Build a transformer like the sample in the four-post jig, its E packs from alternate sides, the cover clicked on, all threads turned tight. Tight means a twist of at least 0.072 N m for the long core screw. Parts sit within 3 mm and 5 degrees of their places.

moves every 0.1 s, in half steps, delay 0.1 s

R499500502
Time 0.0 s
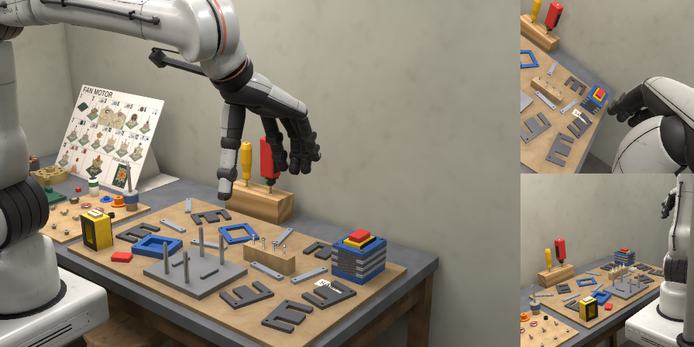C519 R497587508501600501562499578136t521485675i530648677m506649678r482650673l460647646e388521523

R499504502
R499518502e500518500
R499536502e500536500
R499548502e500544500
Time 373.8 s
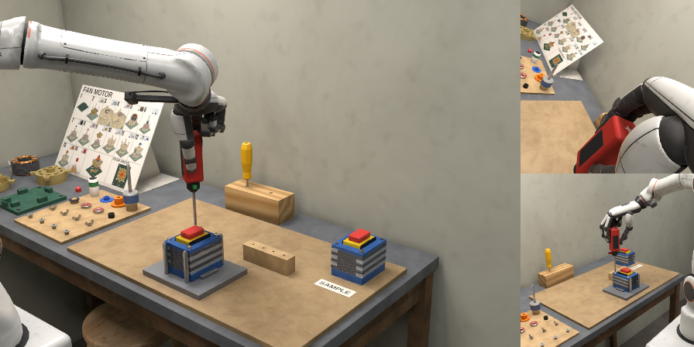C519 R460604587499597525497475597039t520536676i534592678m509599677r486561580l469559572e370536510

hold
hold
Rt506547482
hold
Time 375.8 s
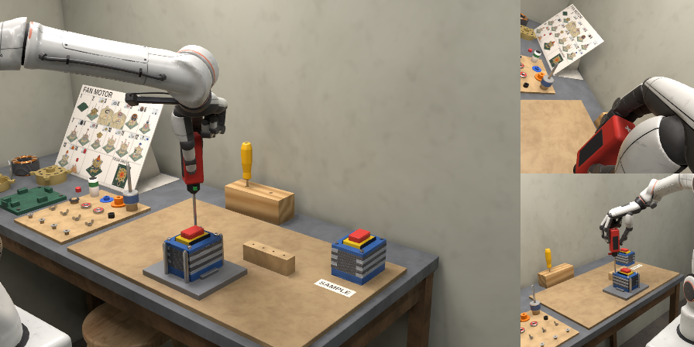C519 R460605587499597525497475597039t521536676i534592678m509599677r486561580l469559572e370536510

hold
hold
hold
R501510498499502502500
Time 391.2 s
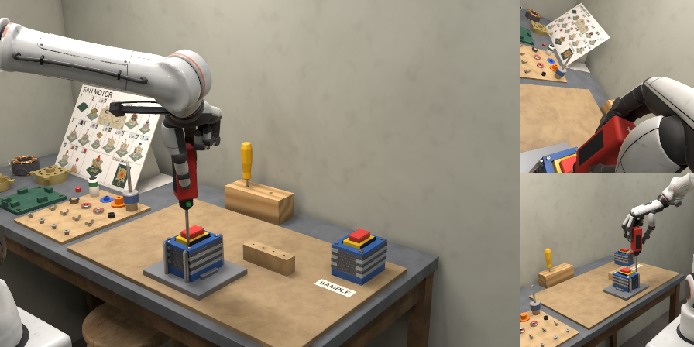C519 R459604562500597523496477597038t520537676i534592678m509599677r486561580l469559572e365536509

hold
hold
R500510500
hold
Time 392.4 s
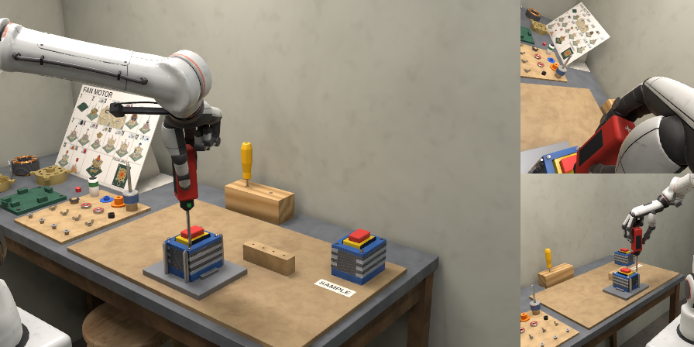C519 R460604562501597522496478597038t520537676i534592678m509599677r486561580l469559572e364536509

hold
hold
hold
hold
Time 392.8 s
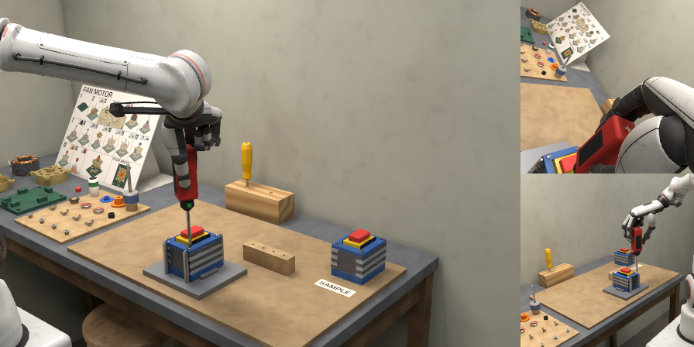C519 R460604562501597522496478597038t520537676i534592678m509599677r486561580l469559572e364536509

hold
hold
hold
Rt509547482
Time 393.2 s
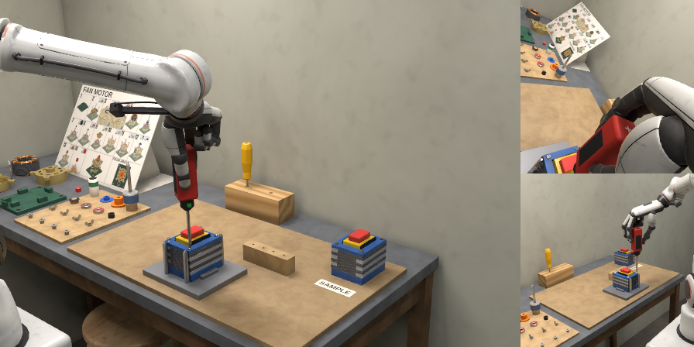C519 R460604562501597522496478597038t520537676i534592678m509599677r486561580l469559572e364536509

hold
hold
hold
hold
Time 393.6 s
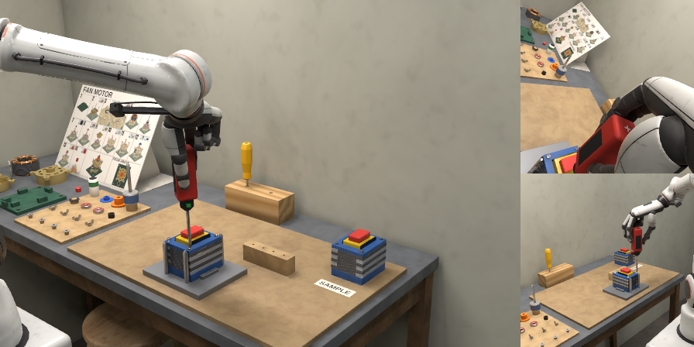C519 R460604562501597522496478597038t522537676i535593678m509599677r486561580l469559572e364536509

hold
hold
hold
hold
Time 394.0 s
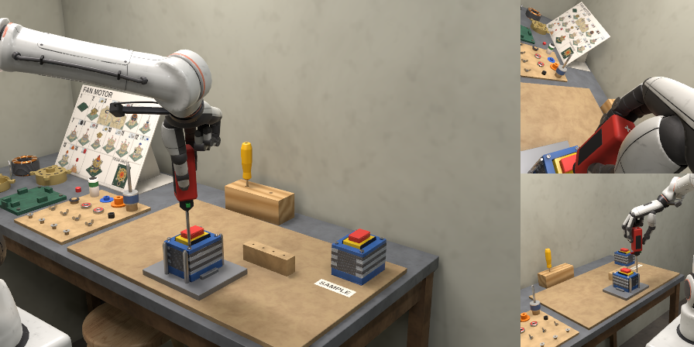C519 R460604562501597522496478597038t523537676i535593678m509599677r486561580l469559572e364536509

hold
hold
hold
hold
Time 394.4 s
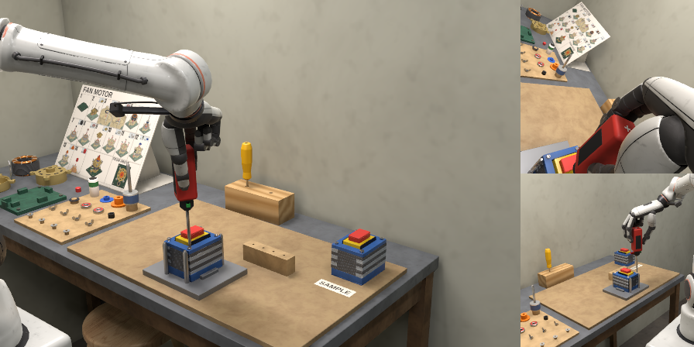C519 R460604562501597522496478597038t523537676i535593678m509599677r486561580l469559572e364536509

hold
R498502499t505547482
R498494499
R500492500
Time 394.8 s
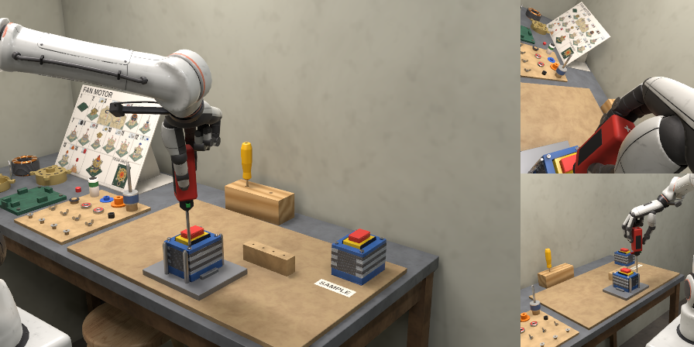C519 R459604561501598522496478597038t522536676i535592678m509599677r486561580l469559572e364536509

hold
hold
hold
R500492500
R500486500
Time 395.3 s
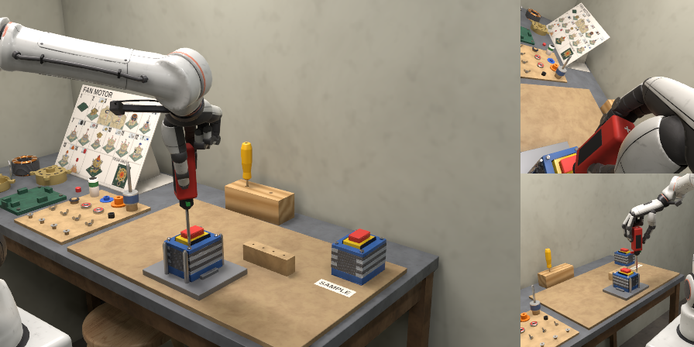C519 R460604562500597522496478597038t522536676i535592678m509599677r486561580l469559572e364536509

hold
hold
hold
R498504499
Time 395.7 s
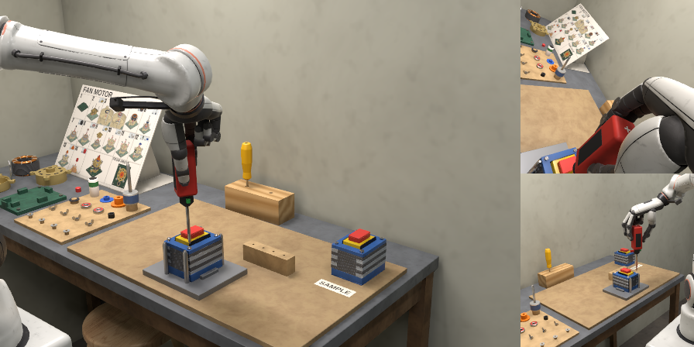C519 R460602562501597522496478597038t522536676i535592678m509599677r486561580l469559572e364536509

R498508499501500503500
hold
R500500500
hold
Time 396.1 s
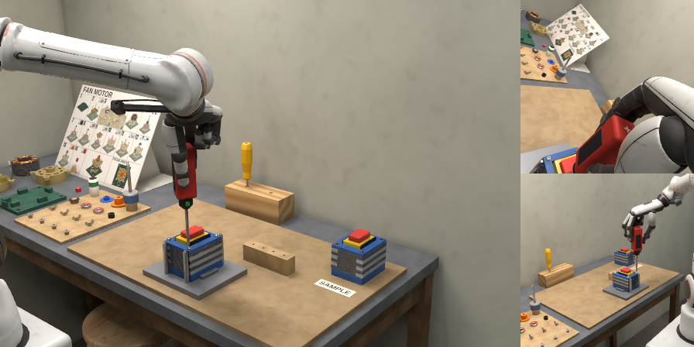C519 R459604562499597523496477597038t522536676i535592678m509599677r486561580l469559572e365536509

hold
hold
R500498500498500499500
hold
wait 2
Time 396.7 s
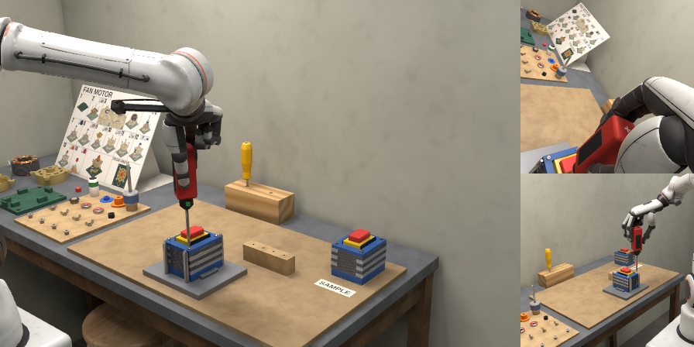C519 R460604562500598522496478597038t522536676i535592678m509599677r486561580l469559572e365536509

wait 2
R497500501t504547482m500480493
hold
R500502500
R501504498
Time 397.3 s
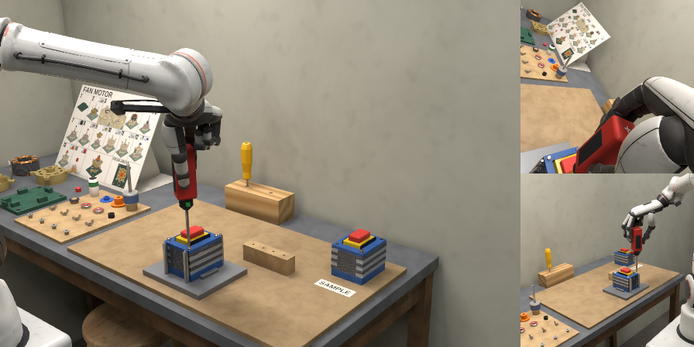C519 R459604562500598522496478597038t521536676i535592678m509599678r486561580l469559572e365536509

R498506499
R498508499
R498510499500500500500
R501512498
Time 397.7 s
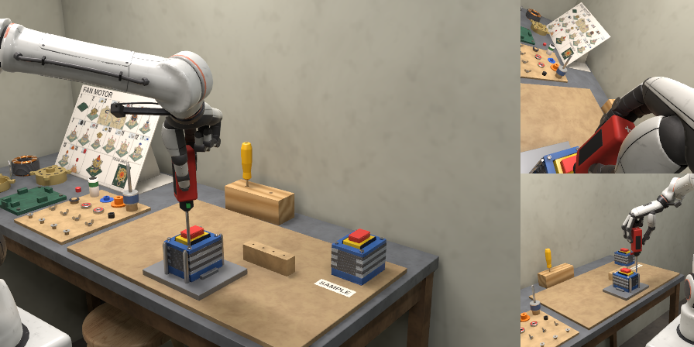C519 R459605562500597523496477597038t521537676i535592678m509599678r486561580l469559572e365536509

hold
hold
hold
R498510499
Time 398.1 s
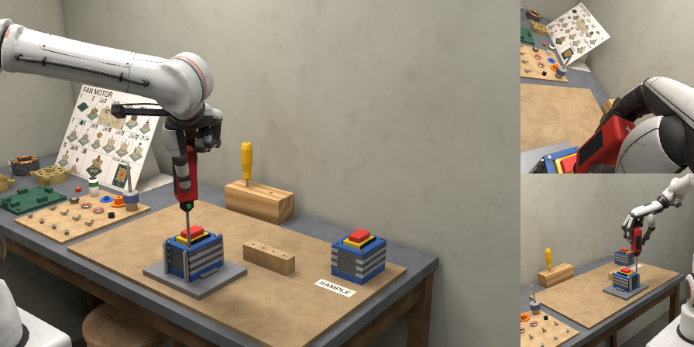C519 R460605562500597523496477597038t520537676i535592678m509600678r486561580l469559572e365536509

hold
Rt511546483i495474491m499477492
hold
Rt516547482i495476491
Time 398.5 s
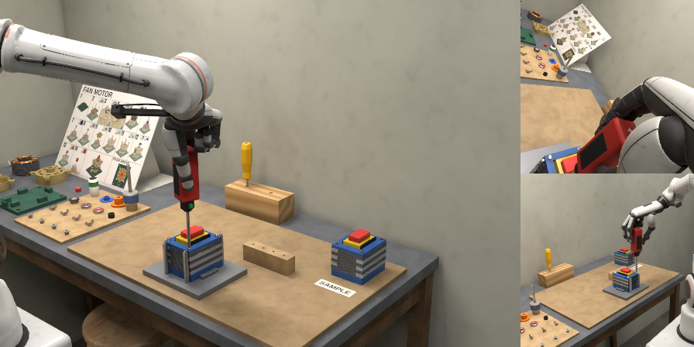C519 R459605562499597523495477597037t513537676i534590677m510600678r486561580l469559572e365536509

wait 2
Rt518548482
hold
Rt519548482
hold
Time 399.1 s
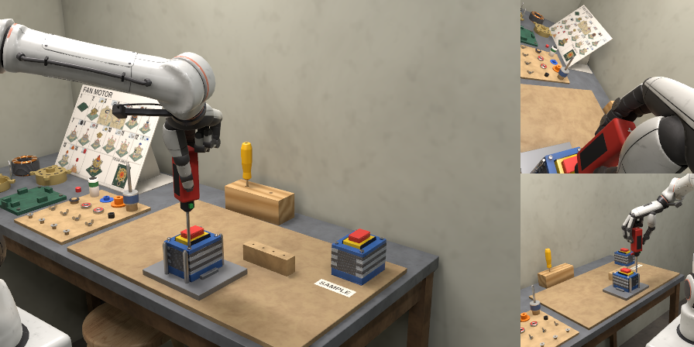C519 R459605562499597523494477597038t513536676i534590677m510600678r486561580l469559572e366536509

Rt520548481
R500510500500502500500
R502504501500490500500t521548481
R503502499500480500500
R502500501500476500500t521549481
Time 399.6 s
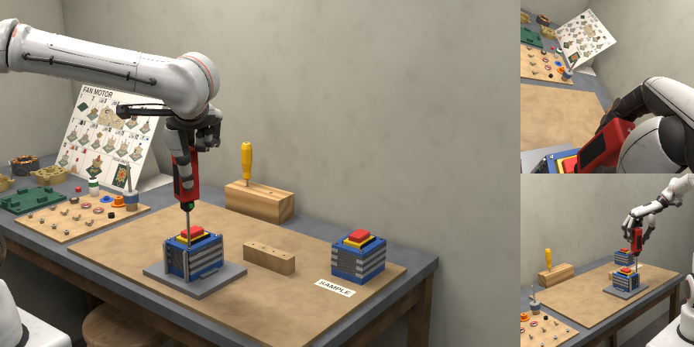C519 R460605562498597522488477597038t516536676i534591677m509600678r486561580l469559572e368536509

R500500500499480502500
R497500501501490503500
hold
hold
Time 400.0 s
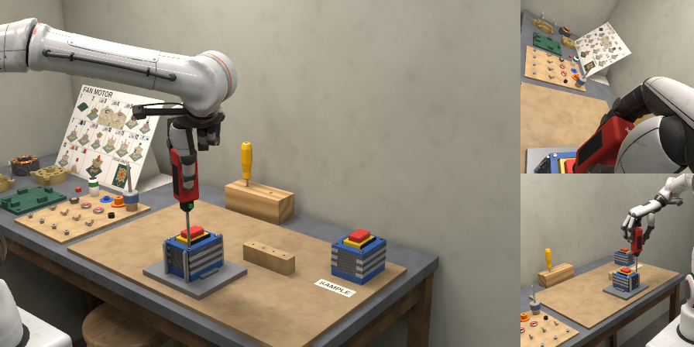C519 R460605562495597522475478594038t522536676i534592678m509598678r486561580l469559572e375536509

R498500499499486502500
R500500500499470502500
R502500501501464503500t511549480i496474490m499480492
R502500501501468503500i496473490m500482493
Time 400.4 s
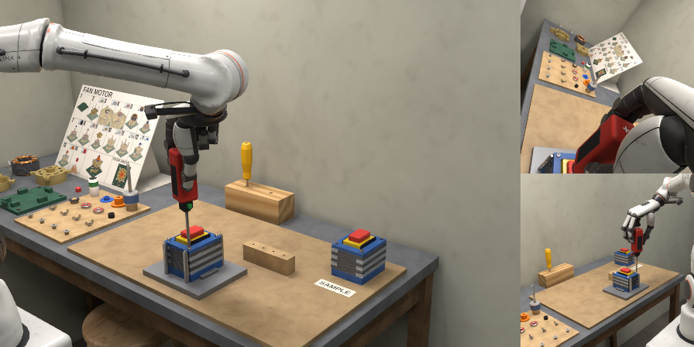C519 R460605562493598520461479589038t528536677i533593678m508596677r486561580l469559572e380537510

R499496502501480503500t504549481m500484494
R497492501
R498490499t499548481
R498492499
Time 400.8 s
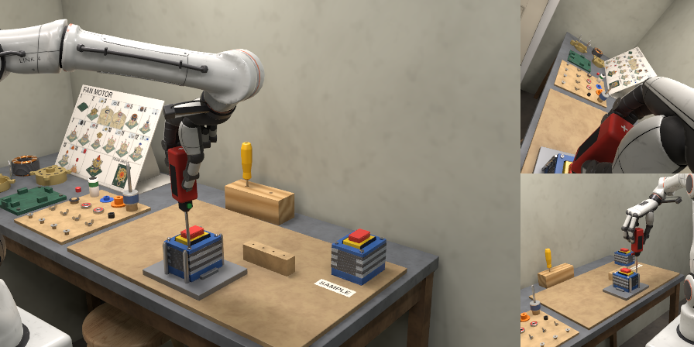C519 R460604562490598519450478584037t531536676i533593678m508594676r486561580l469559572e386538511

hold
Rt498548481
hold
R498490499t497548481
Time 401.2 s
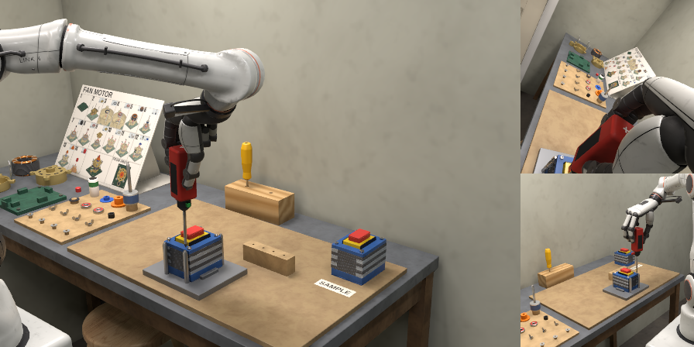C519 R460604562489597519450478584037t529536676i533593678m508595677r486561580l469559572e387538511

R497484501500502500500
R490482508500506500500
R478482519498514499500
R457486537498528496500t500548482i497474491
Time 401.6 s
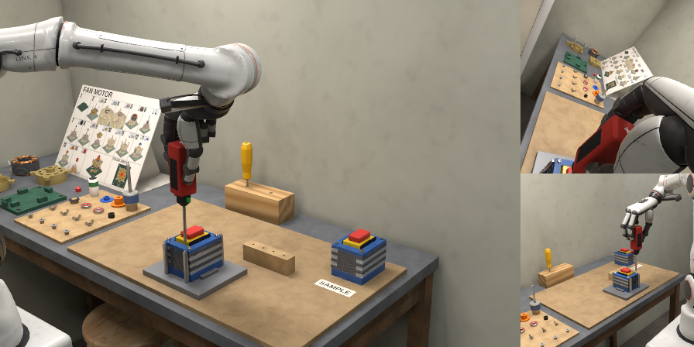C519 R458601564490598519455478587038t525536676i533593678m508597677r486561580l469559572e383537511

R444490549499538494500
R451498542502532494500
R468504527501520496500
R485506512501510498500
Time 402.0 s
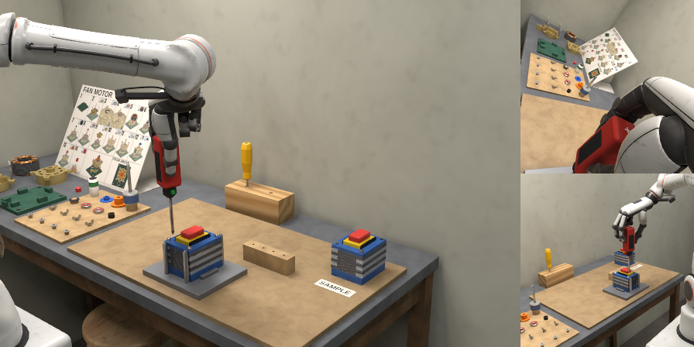C519 R449602572497598519474481595038t522536676i534592678m508598677r486561580l469559572e365536508

hold
hold
hold
R496500495502522501500t503548481m501481493
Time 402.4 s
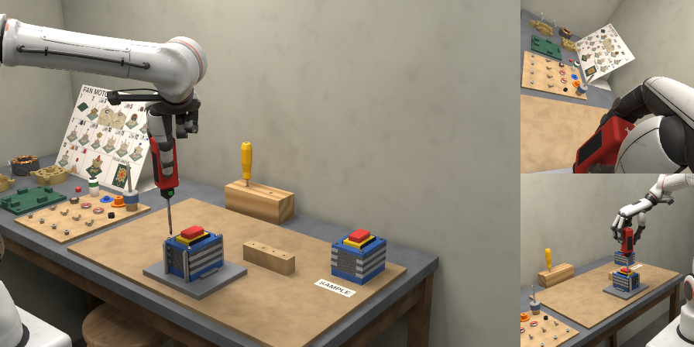C519 R448602573497598520476480595038t522536676i534592678m508598677r486561580l469559572e363536508

R493502493502542501500
R493498493502532501500
hold
hold
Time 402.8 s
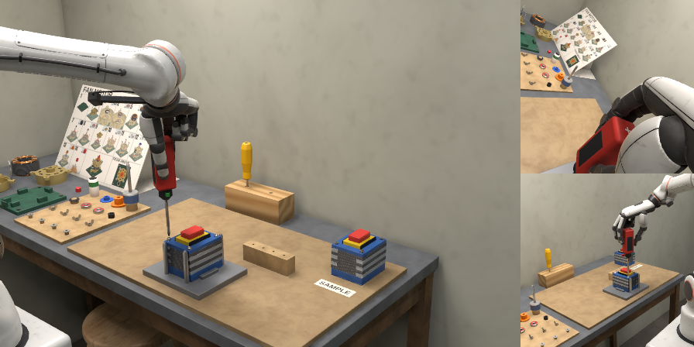C519 R447602572500598521496479598038t519536676i534592678m509599677r486561580l469559572e354537506

hold
R498498499500508500500
R497500501499514502500
R497498501500510500500
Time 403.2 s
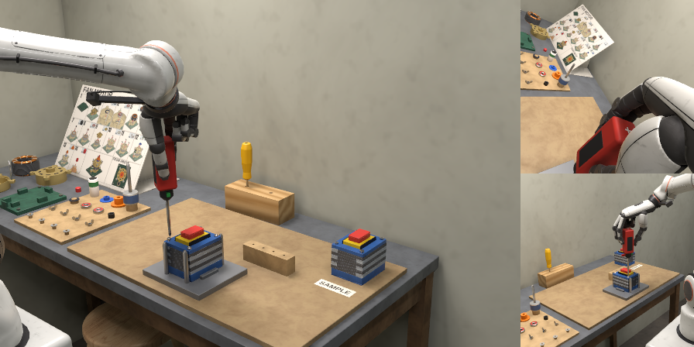C519 R447603572501598521500479598038t519536676i534592678m509599677r486561580l469559572e353537506

Rt507547482m499479493
hold
hold
R500498500
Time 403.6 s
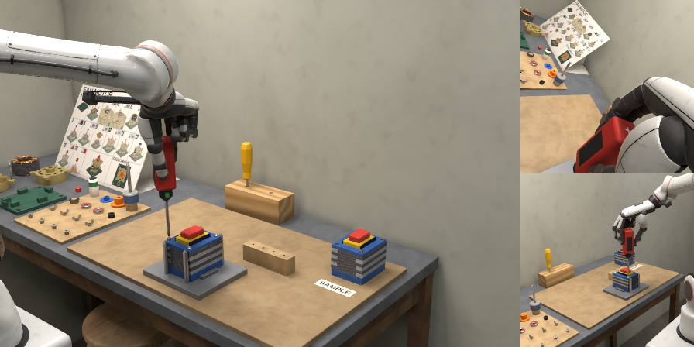C519 R447603572501598521502479598038t519536676i534592678m509599678r486561580l469559572e351537505

R499498502500502500500
R499500502
R498500499
R499502497t508548481
R500502500
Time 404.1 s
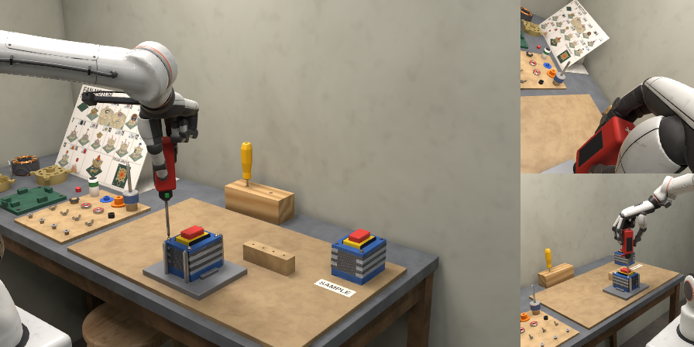C519 R447603573502598521503479598038t519536676i534592678m509599678r486561580l469559572e351537505

R500506500
R500508500
R498508499
R498510499
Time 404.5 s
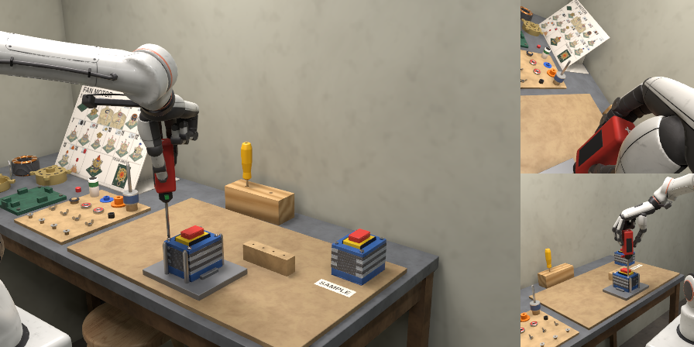C519 R447604573502598521503479598038t520536676i534592678m509599678r486561580l469559572e351537505

hold
R501510498
hold
hold
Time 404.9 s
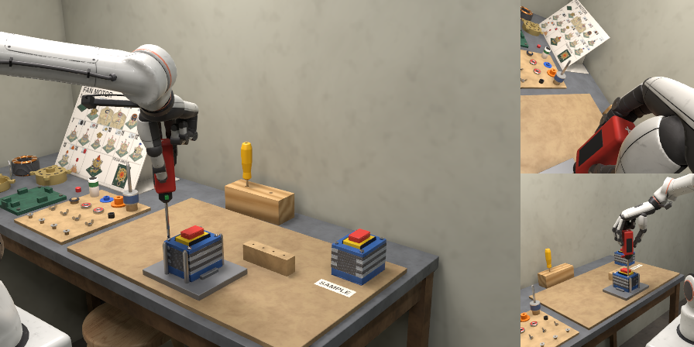C519 R447604572502598521503479598038t520536676i534592678m509599678r486561580l469559572e351537505

hold
hold
hold
hold
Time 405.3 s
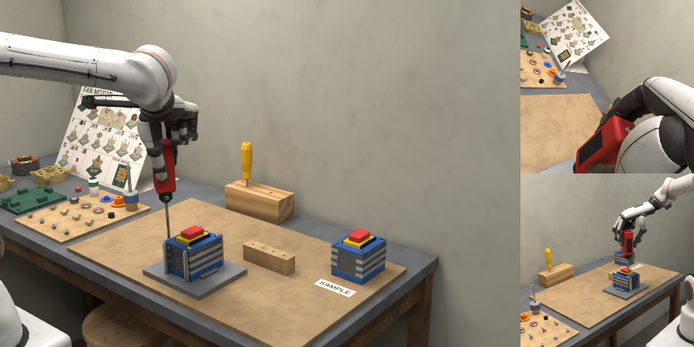C519 R447604572502598521503479598038t520536676i534592678m509599678r486561580l469559572e351537505

R500510500
hold
hold
hold
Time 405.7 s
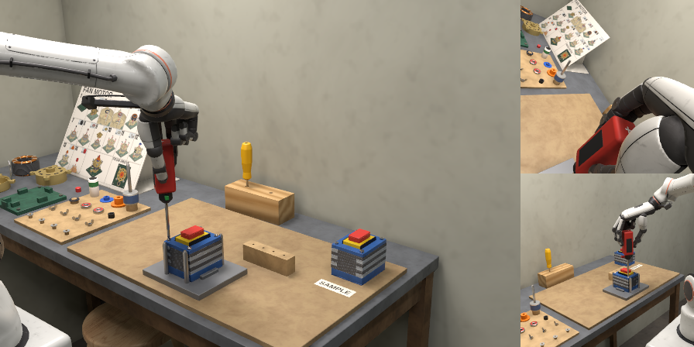C519 R447605573502598521503479598038t520536676i534592678m509599678r486561580l469559572e351537505

Rt508548481
hold
hold
hold
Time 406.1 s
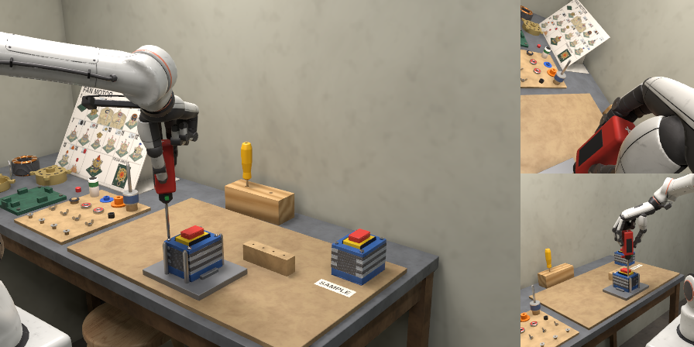C519 R447605572502598521503479598038t521536676i534592678m509599678r486561580l469559572e351537505

R500510500
hold
hold
hold
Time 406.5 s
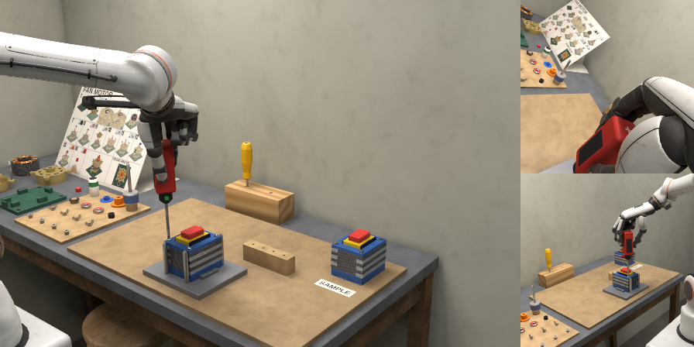C519 R447605573502598521503479598038t521536676i534592678m509599678r486561580l469559572e351537505

hold
R499510497
hold
R500512500
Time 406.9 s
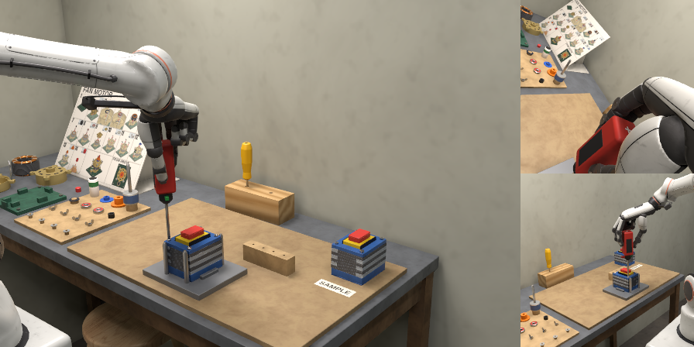C519 R447605572502598521503479598038t521536676i534592678m509599678r486561580l469559572e351537505

hold
hold
Rt509548481
hold
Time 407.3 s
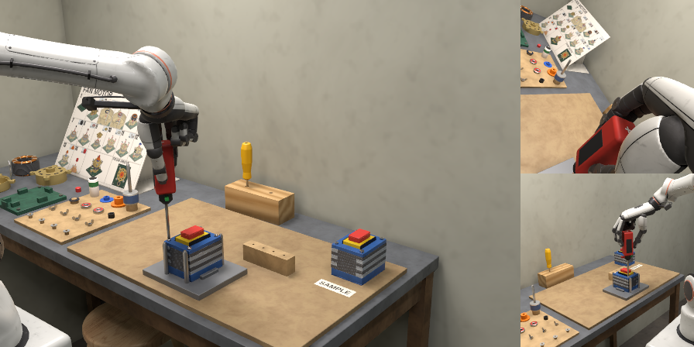C519 R447605573502598521503479598038t521536676i534592678m509599678r486561580l469559572e351537505

hold
hold
hold
R500512500
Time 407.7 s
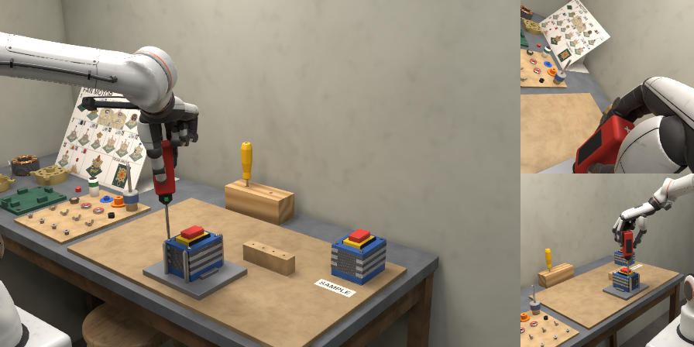C519 R447605573502598521503479598038t522536676i535592678m509598678r486561580l469559572e351537505

hold
R499512497
hold
hold
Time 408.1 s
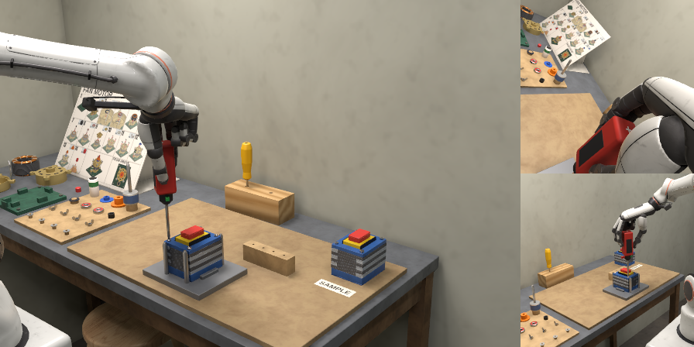C519 R447605573502598521503479598038t518537676i535592678m509600678r486561580l469559572e351537505

Rt516547482i495475491m499477491
hold
Rt518547481
hold
Rt520548481
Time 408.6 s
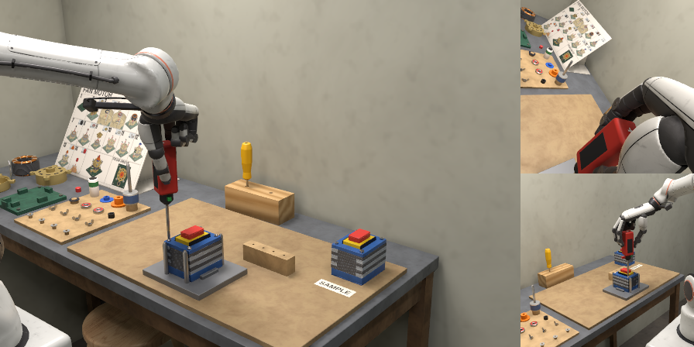C519 R447605572502598522502478598037t514537676i534590677m511601678r486561580l469559572e352537505

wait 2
R500506500499492502500
R503502499499480502500t521548481m497476491
R503502499501476503500
R500502500501478503500
